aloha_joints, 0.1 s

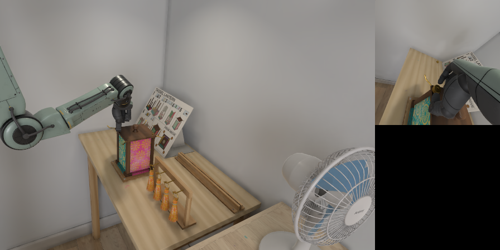R joints -26 6 105 31 -85 -49, 460 311 194, 2 4 -100, 20 98 5, 17, tips 22 31 129, 23 82 130, 8 52 90, -13 49 79. Torso joints 819. Base. Camera 340 -715 660, 37 84 -39, 93 -36 10
[-0.445, 0.101, 1.833, 0.533, -1.480, -0.854, 0.15, 0.022, 0.031, 0.129, 0.023, 0.082, 0.130, 0.008, 0.052, 0.090, -0.013, 0.049, 0.079, 0.819, 0.000, 0.000, 0.000]

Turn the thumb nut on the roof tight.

[-0.416, 0.197, 1.701, 0.652, -1.636, -1.127, 0.10, 0.022, 0.036, 0.129, 0.023, 0.077, 0.130, 0.008, 0.052, 0.090, -0.013, 0.049, 0.079, 0.819, 0.000, 0.000, 0.000]
